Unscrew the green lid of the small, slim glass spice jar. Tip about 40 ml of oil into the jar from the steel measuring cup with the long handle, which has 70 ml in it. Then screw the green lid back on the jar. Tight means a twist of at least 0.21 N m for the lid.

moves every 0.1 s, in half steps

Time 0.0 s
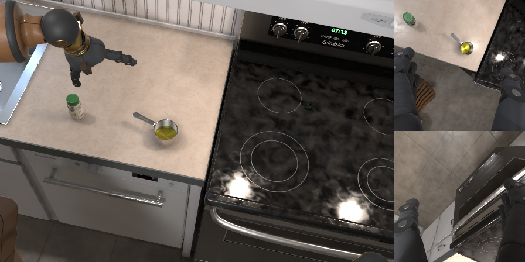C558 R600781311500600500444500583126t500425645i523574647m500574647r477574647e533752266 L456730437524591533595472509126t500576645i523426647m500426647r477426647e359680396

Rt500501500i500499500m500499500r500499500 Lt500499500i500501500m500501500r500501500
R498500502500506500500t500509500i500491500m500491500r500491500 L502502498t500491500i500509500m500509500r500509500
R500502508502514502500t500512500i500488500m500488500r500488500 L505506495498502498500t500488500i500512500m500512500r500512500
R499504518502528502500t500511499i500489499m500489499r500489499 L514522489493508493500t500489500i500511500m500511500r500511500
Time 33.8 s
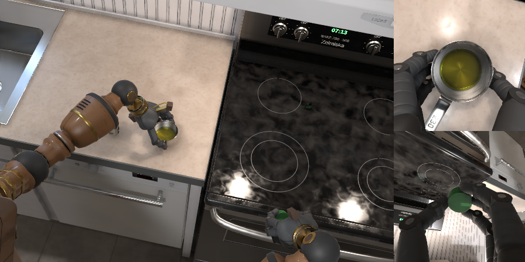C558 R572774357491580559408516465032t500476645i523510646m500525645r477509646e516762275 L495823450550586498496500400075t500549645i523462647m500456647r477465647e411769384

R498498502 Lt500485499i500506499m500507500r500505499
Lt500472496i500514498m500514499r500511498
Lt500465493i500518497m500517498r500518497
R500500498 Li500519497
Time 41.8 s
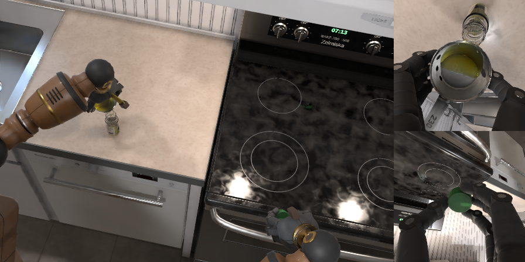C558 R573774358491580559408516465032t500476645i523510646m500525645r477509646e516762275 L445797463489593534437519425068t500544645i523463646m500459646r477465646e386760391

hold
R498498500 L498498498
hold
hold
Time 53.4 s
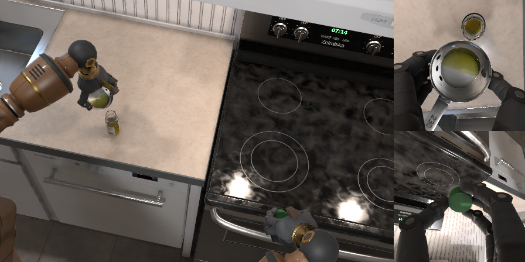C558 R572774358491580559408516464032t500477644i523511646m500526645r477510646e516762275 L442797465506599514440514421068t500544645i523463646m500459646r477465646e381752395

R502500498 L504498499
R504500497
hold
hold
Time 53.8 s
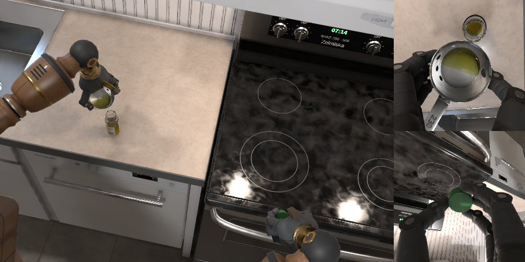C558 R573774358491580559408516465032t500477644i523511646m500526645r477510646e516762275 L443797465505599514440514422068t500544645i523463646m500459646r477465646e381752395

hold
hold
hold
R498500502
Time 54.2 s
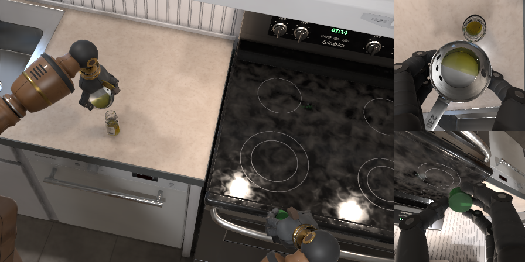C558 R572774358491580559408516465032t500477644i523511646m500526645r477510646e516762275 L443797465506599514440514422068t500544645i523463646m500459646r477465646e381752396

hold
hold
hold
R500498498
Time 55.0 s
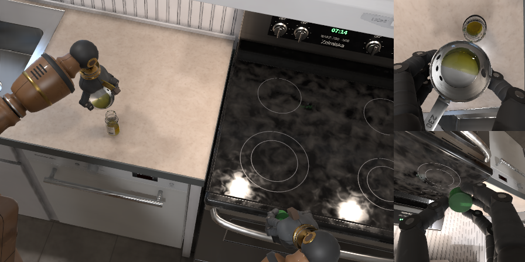C558 R572774357491580559408516465032t500477644i523511646m500526645r477510646e516762275 L443797465506599514440514422068t500544645i523463646m500459646r477465646e381752395

R498498498 L498496498
R498500502 L498498500
hold
hold
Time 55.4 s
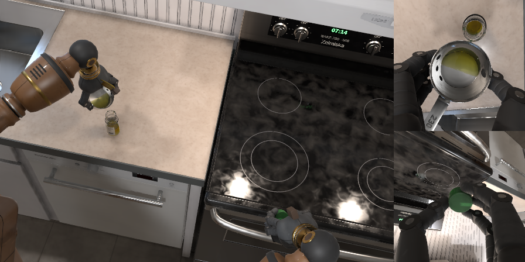C558 R572774358491580559408516465032t500477644i523511646m500526645r477510646e516762275 L443797465506599514440514421068t500544645i523463646m500459646r477465646e381751396

hold
hold
hold
R501498496
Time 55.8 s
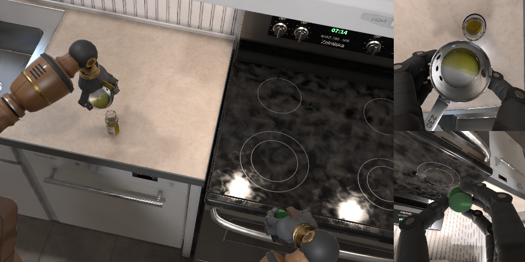C558 R572774358491580559408516464032t500477644i523511646m500526645r477510646e516762275 L443797465506599514440514421068t500544645i523463646m500459646r477465646e381751396

hold
hold
R500500500
hold
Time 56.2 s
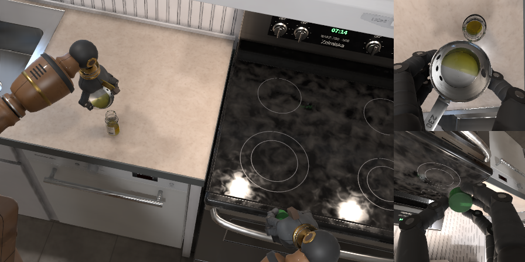C558 R572774358491580559408516465032t500477644i523511646m500526645r477510646e516762275 L443797465506599514440514421068t500544645i523463646m500459646r477465646e381752396

hold
L502496500500500498500
L504492499497498496500
R498498498t500527488r500488494 L521482502496492491500
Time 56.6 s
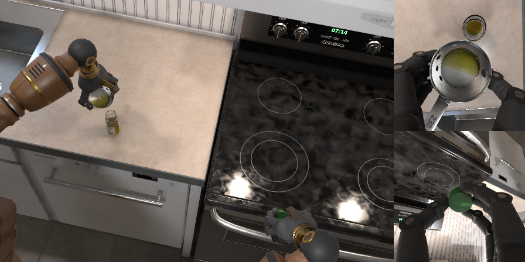C558 R572774358491580559408516465032t500477644i523511646m500526645r477510646e516762275 L443796465507599513441515420068t500544645i523463646m500459646r477465646e381751396

R502500498 L545476502493484483500
L568474495489476476500
L583480488488470472500
L587496477486466470500
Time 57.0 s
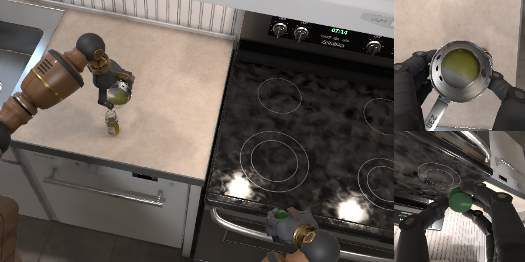C558 R573774358491580559408516465032t500477644i523511646m500526645r477510646e516762275 L460792463524597508461517409068t500544645i523463646m500459646r477465646e389753397

L586518469486466470500
L581540464485470474500
R498498500 L574556463483474477500
L575566467484478481500
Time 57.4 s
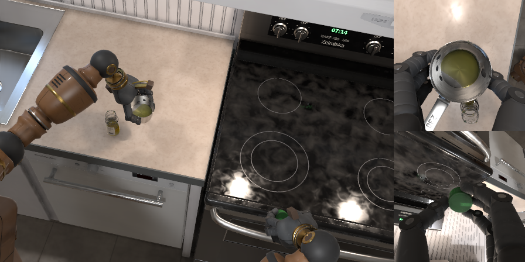C558 R572774358491580559408516465032t500477644i523511646m500526645r477510646e516762275 L478802456540592503485510402068t500544645i523463646m500459646r477465646e396760392

L574568470486482482500
L570566474487486484500
L561562478490490488500
L544554485493494493500
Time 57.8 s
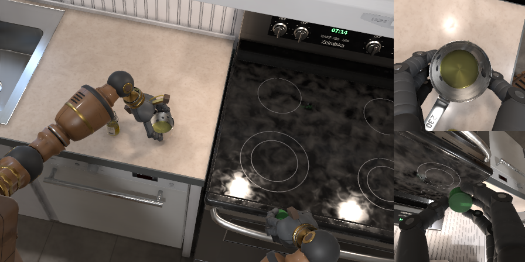C558 R572774358491580559408516465032t500477644i523511646m500526645r477510646e516762275 L493816450549587498495501400068t500544645i523463646m500459646r477465646e407768387

L525548491495496497500
L511534496
L502524498
L498512498
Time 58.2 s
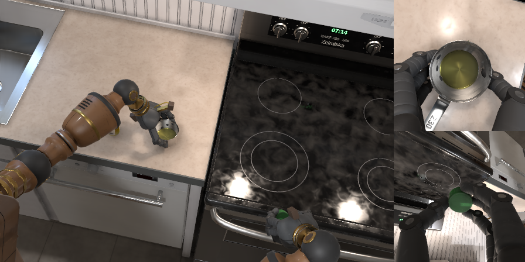C558 R572774358491580559408516465032t500477644i523511646m500526645r477510646e516762275 L495823450550587498496500400068t500544645i523463646m500459646r477465646e412769384

R498498498 L496504499
hold
R501500504
hold
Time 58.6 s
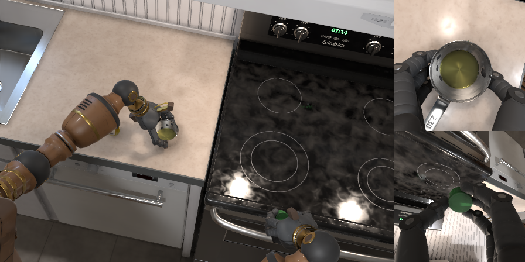C558 R572774358491580559408516465032t500477644i523511646m500526645r477510646e516762275 L495823450550587498496500400068t500544645i523463646m500459646r477465646e412769384

hold
L496506501t500476496i500515497m500513498r500514498
Lt500493500i500504500m500504500r500504500
Lt500501500i500499500m500499500r500499500
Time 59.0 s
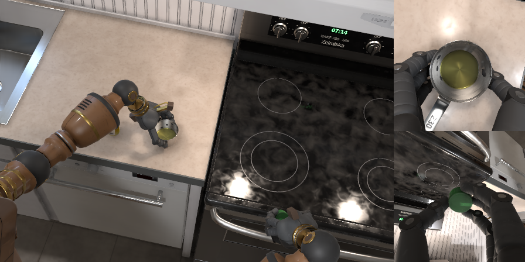C558 R572774358491580560408516465032t500477644i523511646m500526645r477510646e516762275 L495823450550587499496501400069t500546645i523463646m500459646r477464647e412769384

L498506498t500502500i500498500m500498500r500498500
Lt500503500i500497500m500496500r500497500
Lt500504500i500495500m500496500r500495500
Lt500512500i500484500m500488500r500481500
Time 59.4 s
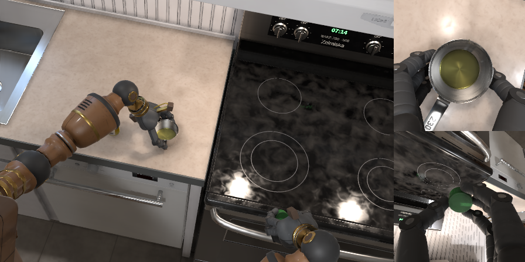C558 R572774358491580559408516465032t500477644i523511646m500526645r477510646e516762275 L495824450550587498496500400077t500549645i523458647m500454646r477461646e412769384

Lt500508500i500486500m500491500r500478499
L500500500t500505500r500479499
Lt500501500r500489499
Li500499500r500501500
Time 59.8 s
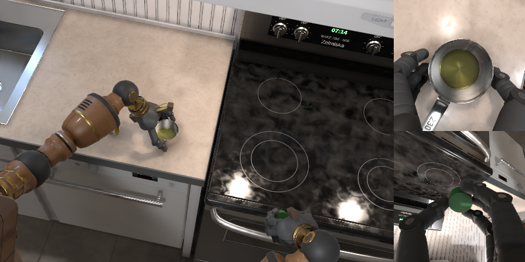C558 R572774358491580559408516465032t500477644i523511646m500526645r477510646e516762275 L495824450550587498496500400091t500555645i523446647m500447647r477439646e412769384

Lr500506501
L498496498r500506501
L496492499
L492486500r500502500
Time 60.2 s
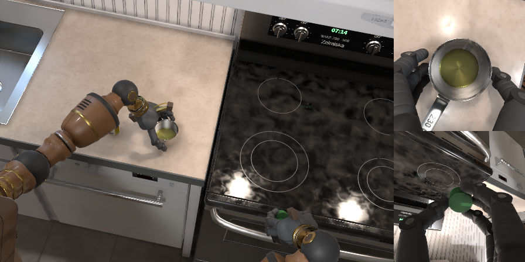C558 R572774358491580559408516465032t500477644i523511646m500526645r477510646e516762275 L494823450550587498496500400091t500555645i523446647m500447647r477445647e412769384

L486474501
L478462502500500498500
L469450506498502492500
L456440513497506486500
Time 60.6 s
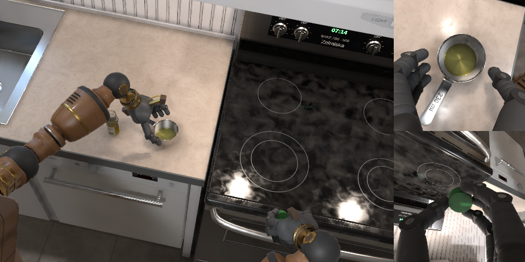C558 R573774358491580559408516465032t500477644i523511646m500526645r477510646e516762275 L489814451553585497495500400091t500556645i523446647m500447646r477446647e404768386

L443430521493508475500
L432424527491510465500
L422426529489510461500
R500498498 L420432528489508461500
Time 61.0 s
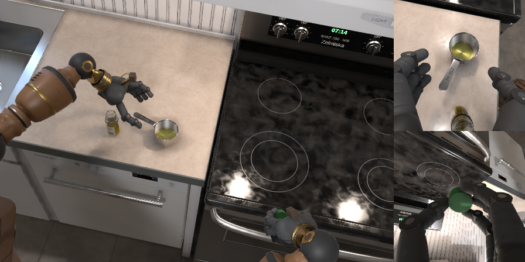C558 R572773358491580559408516465032t500477644i523511646m500526645r477510646e516762275 L474798457571569488488495401091t500556645i523446647m500447646r477446647e385758393

L414446527489504461500
L403462523487502464500
L391484517490500467500
L384506510492498469500
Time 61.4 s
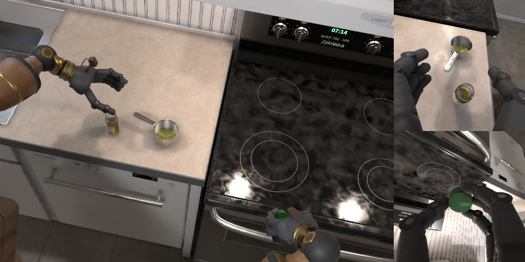C558 R572774358491580559408516465032t500477644i523511646m500526645r477510646e516762275 L453791461586548483485492401091t500556645i523446647m500446646r477446647e370746394

R498498500 L388536501496496468500
L400562491500494469500
L425576482505494475500
L447578480508496480500
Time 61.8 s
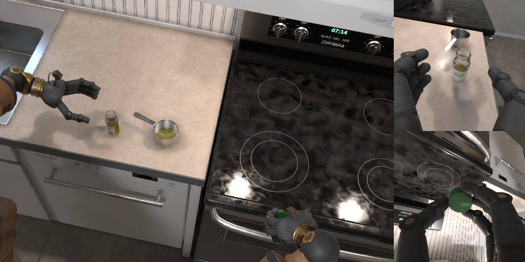C558 R572774358491580559408516465032t500477644i523511646m500526645r477510646e516762275 L434804459595530487488496401091t500556645i523446647m500446646r477446647e365749390

L468562482507496484500
L483540487504498491500
L493518493503498495500
L497506496
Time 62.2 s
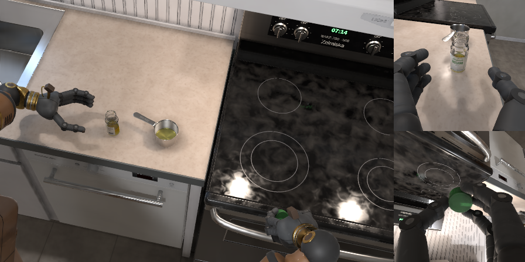C558 R572774358491580559408516465032t500477644i523511646m500526645r477510646e516762275 L430811457597524490489500401091t500556645i523446647m500447646r477446647e369756388

hold
hold
L508502500t500498500i500502500m500503500r500502500
L518508499t500489500i500511500m500511500r500511500
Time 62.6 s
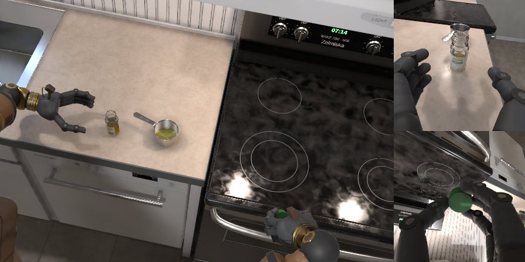C558 R572774358491580559408516465032t500477644i523511646m500526645r477510646e516762275 L432812457597524490489500401089t500555645i523447647m500448646r477447647e369756387

L534516496t500488500i500512500m500512500r500512500
L546522495i500512500m500512500r500512500
L554524496t500494500i500510500m500505500r500510500
R498498498 L556524495t500495500i500505500m500505500r500505500
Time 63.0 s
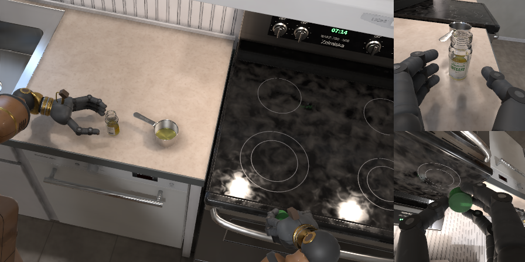C558 R572774357491580559408516465032t500477644i523511646m500526645r477510646e516762275 L442817456597524489489500401067t500544645i523461647m500460646r477461647e376760387

R498498498 L548518495500500502500t500494500i500504500m500505500r500505500
L536514495t500502500m500502500r500502500
R500500502 L522508498t500494499i500507499m500506499r500507499
L510504500t500497500i500501500m500501500r500501500
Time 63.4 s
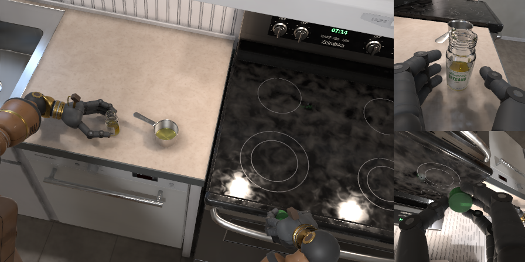C558 R572774358491580559408516465032t500477644i523511646m500526645r477510646e516762275 L449820455596524489489500401060t500542645i523465646m500464646r477465647e382763387

L504500501t500491499i500503500m500504500r500504500
Lt500481497i500508499m500509499r500508499
L500498498t500499500i500499500m500499500r500498500
hold
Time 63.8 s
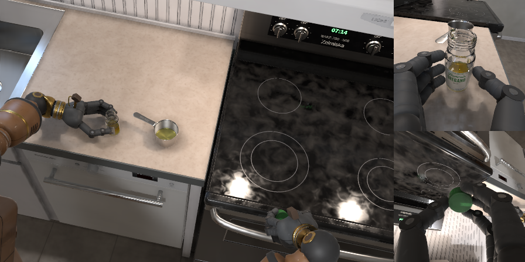C558 R572774358491580559408516465032t500477644i523511646m500526645r477510646e516762275 L449820455596525489489500401045t500531644i523469646m500468646r477469646e382763387

Rm500480493r500489495
hold
R500498500 L502500500t500496500i500504500m500504500r500504500
L504500499
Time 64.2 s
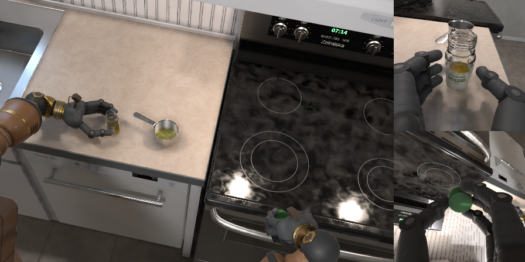C558 R572774358491580559408516465032t500477644i523511646m500526645r477510646e516762275 L450820455596525489489500401050t500535645i523467646m500467646r477467646e382763387

L508500500500500498500i500505500m500505500r500505500
Lt500495500i500505500m500505500r500505500
Lt500496500i500505500m500504500r500505500
L500500498t500495500i500505500m500504500r500505500
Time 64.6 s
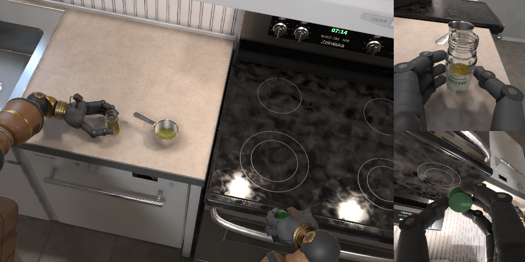C558 R572774358491580559408516465032t500477644i523511646m500526645r477510646e516762275 L451820455597524489489500401040t500530645i523473646m500472646r477472647e384763387

Lt500501500i500505500m500504500r500505500
Lt500499500i500500501m500499500r500501500
Lt500488497i500505499m500505499r500505499
Lt500475492i500511497m500511497r500510497
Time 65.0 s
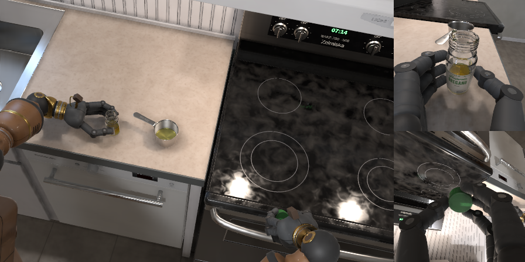C558 R572774358491580559408516465032t500477644i523511646m500526645r477510646e516762275 L450820455597524489489500401038t500529645i523474647m500473646r477474647e384763387

L500498500t500468487i500516495m500516496r500516495
L500492500i500516495
L500484500t500470487i500518494m500518495r500518494
L507472495500502500500
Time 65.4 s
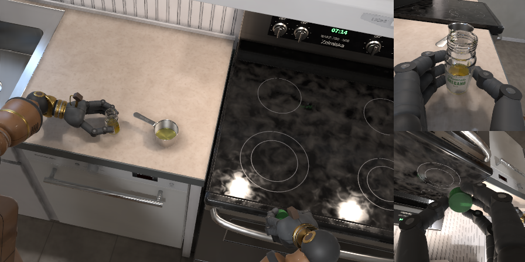C558 R572774358491580559408516465032t500477644i523511646m500526645r477510646e516762275 L451818455596524489489500401035t500527644i523475646m500473646r477474647e382763387

L519462484500504500500
L542460465500506500500
L562466449500508500500
R500500498 L580470438502510502500
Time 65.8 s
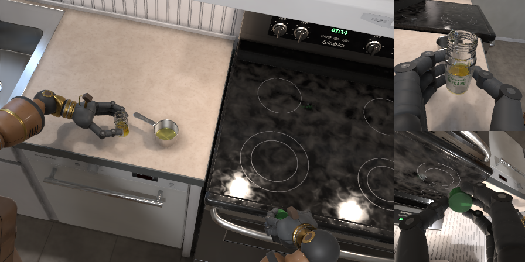C558 R572773358491580559408516465032t500477644i523511646m500526645r477510646e516762275 L461811447596525484484500401035t500527644i523475646m500473646r477474646e373762384

L590476430502512502500
L596478427502512502500
L596480427505510503500
L596484429505510503500
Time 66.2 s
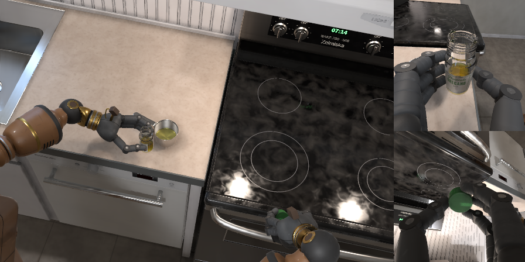C558 R572774358491580559408516465032t500477644i523511646m500526645r477510646e516762275 L483806430593527477476502403035t500527644i523475646m500473646r477474646e374767380

L599488430505510503500
L601492434507508505500
L601496434507508505500
L601496434507508505500
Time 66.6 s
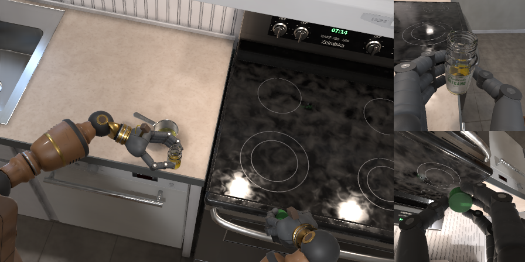C558 R572774358491580559408516465032t500477644i523511646m500526645r477510646e516762275 L505805415591531472469506405035t500527644i523475646m500473646r477474646e387776374

L601494432507508507500
L601494432510506508500
L601494430510506508500
L598494428510506508500
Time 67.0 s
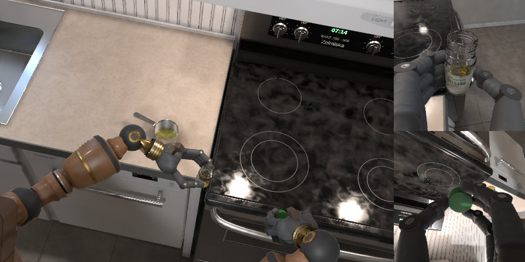C558 R572774358491580559408516465032t500477644i523511646m500526645r477510646e516762275 L527805400587538470464510407035t500527644i523475646m500473646r477474646e406784365

L598492428512506510500
L598490428512506512500
L598490428512506512500
L598490426512506512500
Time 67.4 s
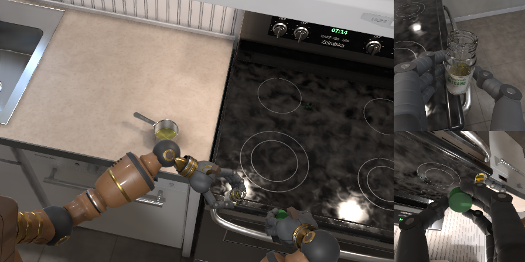C558 R572774358491580559408516465032t500477644i523511646m500526645r477510646e516762275 L549804384583548470458515410035t500527644i523475646m500473646r477474646e428785354

L596490427512506512500
L585490435512504510500
L571492444512504510500
L547494460
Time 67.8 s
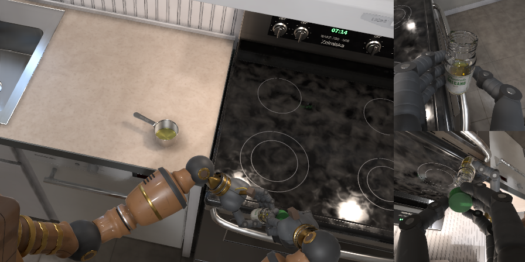C558 R573774358491580559408516465032t500477644i523511646m500526645r477510646e516762275 L567802371578556471454520413035t500527644i523475646m500473646r477474646e447781343

L526494477505502503500
L508494490
L501496496
hold
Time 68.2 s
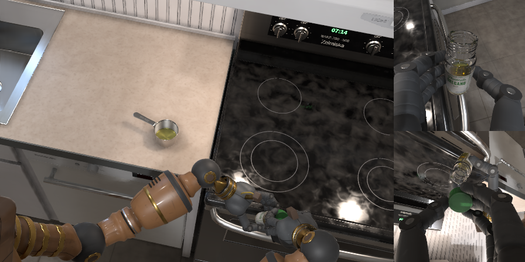C558 R572774358491580559408516465032t500477644i523511646m500526645r477510646e516762275 L568802369577557472453520414035t500527644i523475646m500473646r477474646e451779341

hold
hold
R498502500
R498508502 L496498501500500502500
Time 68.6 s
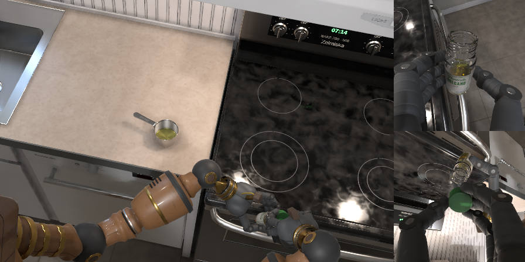C558 R573774358491580559408516465032t500477644i523511646m500526645r477510646e516762275 L569802369577558472453520414035t500527644i523475646m500473646r477474646e451779341

R497518505 L496498501
R499526504502500500500 L498498500502498502500
R503530504
R502530502
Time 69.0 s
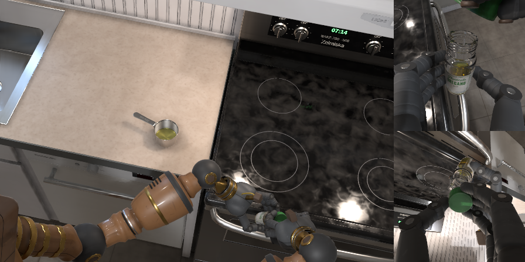C558 R573780359491580560408516465032t500477644i523511646m500526645r477510646e515764274 L568802369576559473454521414035t500527644i523475646m500473646r477474646e451779340

R500530502
R499528504
R499522506
R497518507
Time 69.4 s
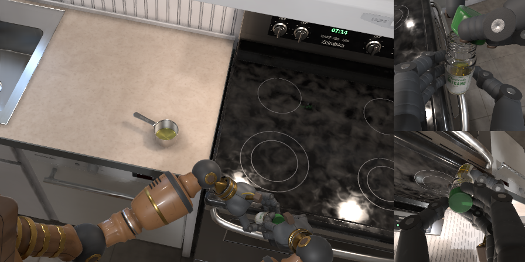C558 R573786360491580560408516465032t500477644i523511646m500526645r477510646e514765274 L568802369576559473454521414035t500527644i523475646m500473646r477474646e451779340

R497512507498498500500
R499506506496498501500
R502500510496498501500
R502498510494498503500
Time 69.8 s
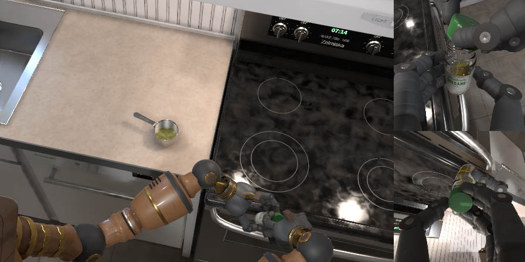C558 R573787362490581558408515463032t500477644i523511646m500526645r477510646e515763275 L568802369576559473454520414035t500527644i523475646m500473646r477474646e451779340

R502498510489496504500 L500496498
R503496507485494505500
R503496507481492506500
R503496507477492506500
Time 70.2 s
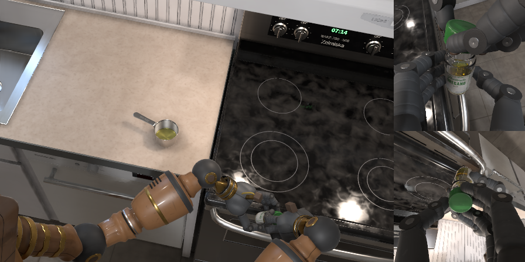C558 R574787363483587546410505457032t500477644i523511646m500526645r477510646e520755279 L569802369576559473454520414035t500526644i523475646m500473646r477474646e451779341

R501496506477492506500
R498496502481494506500
R498498498489496504500
R498502500 L498500500
